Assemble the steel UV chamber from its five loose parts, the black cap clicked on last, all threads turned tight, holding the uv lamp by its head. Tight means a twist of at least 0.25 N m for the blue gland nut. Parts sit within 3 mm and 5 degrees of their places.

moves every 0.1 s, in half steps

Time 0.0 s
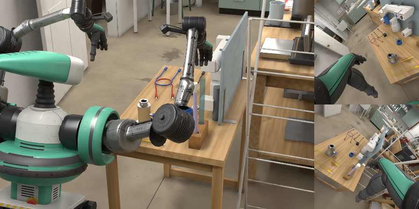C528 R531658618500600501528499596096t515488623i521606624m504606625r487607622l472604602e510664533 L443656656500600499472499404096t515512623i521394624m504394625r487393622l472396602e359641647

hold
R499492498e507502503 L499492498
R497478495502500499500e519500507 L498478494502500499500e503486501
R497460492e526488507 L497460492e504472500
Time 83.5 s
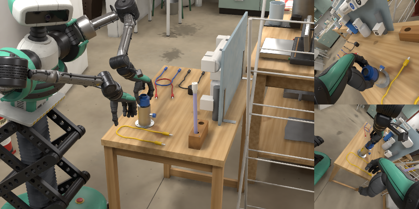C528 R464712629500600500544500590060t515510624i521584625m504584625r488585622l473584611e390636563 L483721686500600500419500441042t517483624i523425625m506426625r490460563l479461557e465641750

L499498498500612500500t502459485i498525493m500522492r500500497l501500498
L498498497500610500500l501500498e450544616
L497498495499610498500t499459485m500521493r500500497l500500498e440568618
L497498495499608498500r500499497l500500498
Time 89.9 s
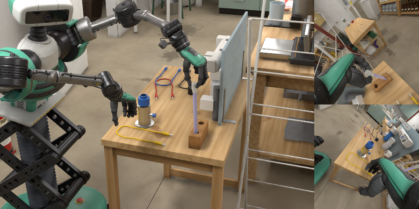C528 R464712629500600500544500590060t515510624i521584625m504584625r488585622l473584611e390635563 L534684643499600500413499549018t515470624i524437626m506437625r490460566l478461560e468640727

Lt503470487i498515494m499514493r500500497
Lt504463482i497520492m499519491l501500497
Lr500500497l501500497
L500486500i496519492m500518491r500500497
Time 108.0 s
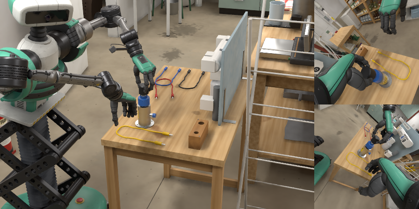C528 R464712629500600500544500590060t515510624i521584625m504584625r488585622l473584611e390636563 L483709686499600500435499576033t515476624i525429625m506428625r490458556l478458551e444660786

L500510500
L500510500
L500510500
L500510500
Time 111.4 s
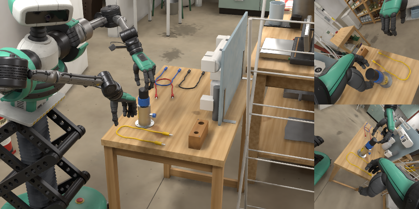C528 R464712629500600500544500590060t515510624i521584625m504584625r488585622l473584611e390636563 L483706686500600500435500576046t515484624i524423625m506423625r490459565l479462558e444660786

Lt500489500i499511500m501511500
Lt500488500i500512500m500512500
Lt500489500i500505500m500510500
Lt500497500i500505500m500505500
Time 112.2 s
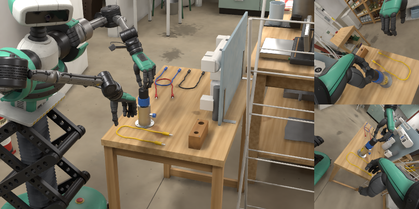C528 R464712629500600500544500590060t515510624i521584625m504584625r488585622l473584611e390636563 L483706686500600500435500576014t515468623i523438625m506439624r490460566l479461559e444660786

L500506500t501493498i500504499m500503499r500499499l500500499
L500510500t499505502i501497501m500497501r500500501l500500501
L498514501t499505502
L498518501t499506502i500496501m500497501r500500501
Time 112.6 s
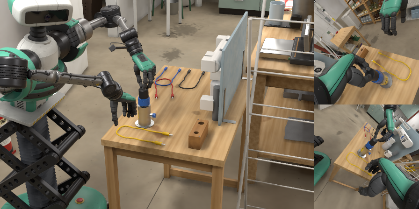C528 R464712629500600500544500590060t515510624i521584625m504584625r488585622l473584611e390636563 L483707686500600500435500576009t516464623i523441624m506439624r490460566l479461559e443660787

L498522501t499507502i501495501
L501528502t499508502i501494502
L501532502t499509502m500497502
L501536502t499510502i501495501
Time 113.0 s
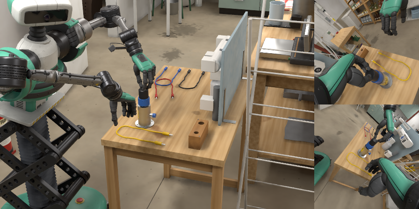C528 R463712629500600500544500590060t515510624i521584625m504584625r488585622l473584611e390636563 L483707686501600499435501576011t515464623i523439625m506438625r490460566l479461560e444660786

L499540503t499511502i501494501
L504502500500500500500t500512503i501493502m501497502
Lt500512503
Li500497501m501497501
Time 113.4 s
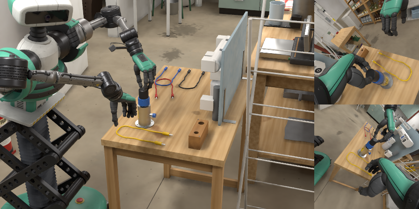C528 R464712629500600500544500590060t515510624i521584625m504584625r488585622l473584611e390636563 L484707686501600499435501576024t515474625i524433626m507438625r490460566l479461560e444660786

R498498501 Lt500498500i500503500m500498501
Lt500496499i499504499
Lt500495499
Lt500495499
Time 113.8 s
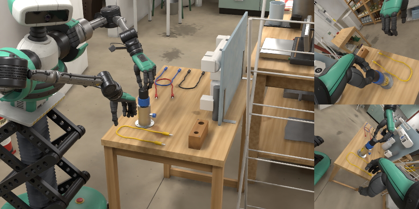C528 R464712629500600500544500590060t515510624i521584625m504584625r488585622l473584611e390636563 L484707686501600499435502576020t515472625i524437626m507437626r490460566l479461560e444660787

L500502500t500502499i500495500m499493500
L500496500t500510500i500489500m499485500
L500494500t500517499i500484500m499477499
L500492500t500514500i500487500m500486499
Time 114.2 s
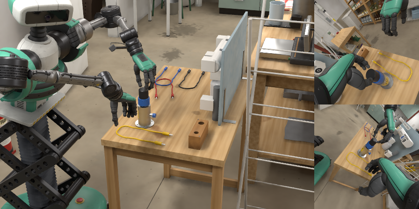C528 R464712629500600500544500590060t515510624i521584625m504584625r488585622l473584611e390636563 L484706686501600499435501576039t515479624i523427626m506423625r490460566l479461560e444660786

L500494500t500508500m501496500
L500496500t500502500
L500496500
hold
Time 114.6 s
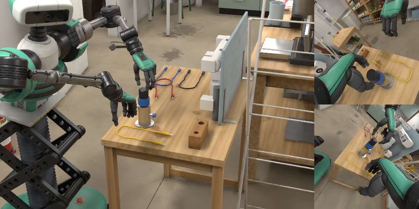C528 R464712629500600500544500590060t515510624i521584625m504584625r488585622l473584611e390636563 L484705686501600499435501576052t515487624i523420626m507419625r490460566l479461560e444660786

L500498500
hold
L500506500
L500516500
L498526501
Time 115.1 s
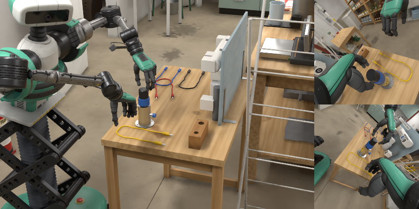C528 R464712629500600500544500590060t515510624i521584625m504584625r488585622l473584611e390636563 L484707686501600499435501576052t515487624i523420626m507419625r490460566l479461560e444660786

L500532500
L500532500
L500526500
L498516501
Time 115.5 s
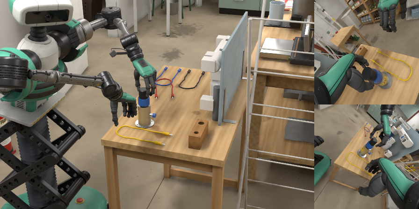C528 R464712629500600500544500590060t515510624i521584625m504584625r488585622l473584611e390636563 L484713686501600499435501576052t515487624i523420626m507419625r490460566l479461560e444662786

hold
hold
Lt500499500m500501500
Lt500494500i500506500m500506500
Lt500488500i500512500m500512500
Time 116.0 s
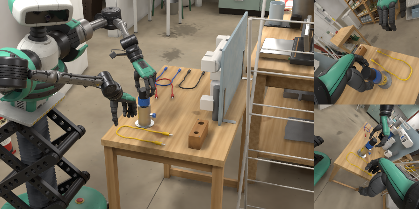C528 R464712629500600500544500590060t515510624i521584625m504584625r488585622l473584611e390636563 L484714686501600499435501576050t515485624i523421626m507421625r490460566l479461560e444662787

Lt500488500i500512500m500512500
Lt500494501i500506500m500506500
Lt501500500m500501500
Lt502483496i499510497m499508497r500500498l500500499
Lt503467489i498518495m499516494r500500497l501500497
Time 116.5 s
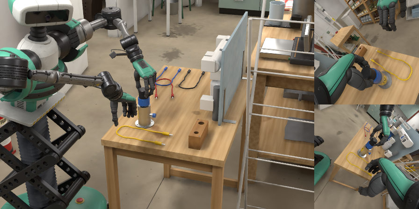C528 R464712629500600500544500590060t515510624i521584625m504584625r488585622l473584611e390636563 L484714686501600499435501576035t515480625i524430626m506430625r490460565l478461559e444662787

Lt504458483i497522493m499520491
Lr500500497
L502496499t505458483i497523492m499521491r500500497l501500497
hold
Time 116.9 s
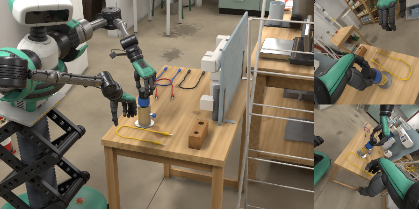C528 R464712629500600500544500590060t515510624i521584625m504584625r488585622l473584611e390636563 L484714686501600499435501576033t515479624i524430625m506431625r490460561l479461556e444662787

Lr500500497
L502494499t504461484i497522493m500519492r500500497l500500498
Lt504463486i497520494m500517493l500500498
Lt503465488i498519495m500516494r500499498l500499498
Lt503466489i498518495
Lt503467489m500515494r499499499l500499499
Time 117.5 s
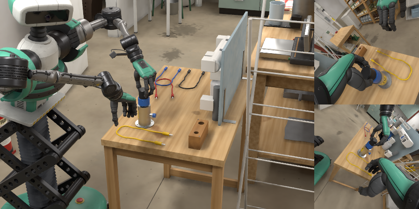C528 R464712629500600500544500590060t515510624i521584625m504584625r488585622l473584611e390636563 L484714686501600499435501576033t515479624i524431626m506431625r490459557l479460552e444662787

Lt503469490i497517495m500514495r499499499l500499499
L500500500t502471491i497516495m500513495
Lr500499499l500499499
L500498500r500499499
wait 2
L500496500500502500500t501483497i499509498m500507498
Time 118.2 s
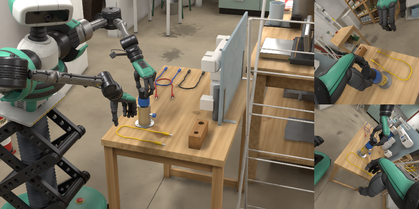C528 R464712629500600500544500590060t515510624i521584625m504584625r488585622l473584611e390636563 L484714686501600499435501576034t515480624i524431626m506431625r490458556l478459551e444662787

L502494499500504500500t500498500i500501500m500501500
L500494500500504500500t500501500i500499500m500499500
L500490500t500501500i500498500m500498500
L500474500t500501500i500498500m500498500
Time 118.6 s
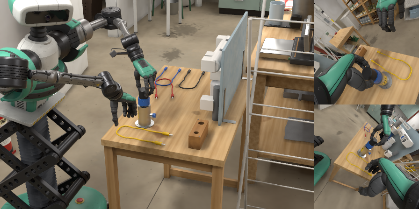C528 R464712629500600500544500590060t515510624i521584625m504584625r488585622l473584611e390636563 L484712686501600499436501577039t515483625i524429626m506430626r490458556l478459551e444662787

L499454503t500501500i500497500m500497500
L503436517501494502500t500505499i500493500m500493500r500502502l500501501
L510426531500488500500t500509499i500488499m500488499r500502506l500502505
L518432555500484500500t500511500i500487500m501486500r500501506l500501504
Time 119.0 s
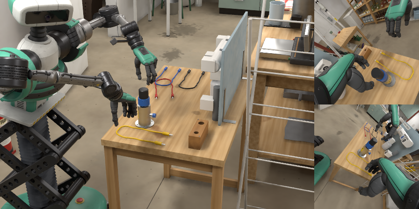C528 R464712629500600500544500590060t515510624i521584625m504584625r488585622l473584611e390636563 L486698691501600499432501573054t515489624i524420626m506420625r490460560l478460554e441660788

L525446574500482500500t500507500r500500504l500501503
L529454583500482500500r500500502l500500502
L530456585501482502500r500500502
L529458583501482502500r500500502l501500502
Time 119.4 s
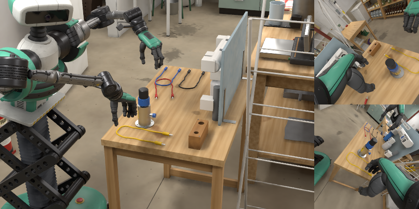C528 R464712629500600500544500590060t515510624i521584625m504584625r488585622l473584611e390636563 L492688709501600499423501563066t515494624i524413626m506413626r490460563l478460557e432663794

L527462577500484500500r500500502
L521468563500486500500r500500502l500500502
L514478545502490499500r500500502l500500502
L509488522
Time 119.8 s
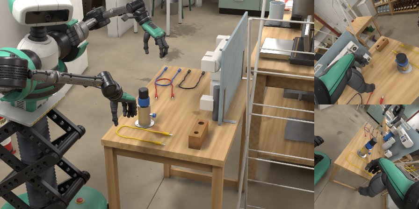C528 R464712629500600500544500590060t515510624i521584625m504584625r488585622l473584611e390636563 L496683721501600499417501556066t515494624i524413626m506413626r490460566l478460559e426665796

hold
hold
hold
hold
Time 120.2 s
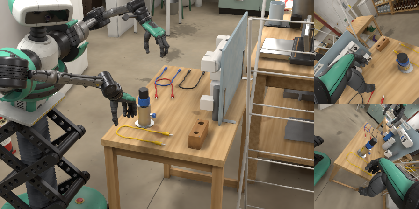C528 R464712629500600500544500590060t515510624i521584625m504584625r488585622l473584611e390636563 L496682721501600500417501556066t515494624i524413626m506413626r490460566l478460559e426664796

hold
hold
hold
hold
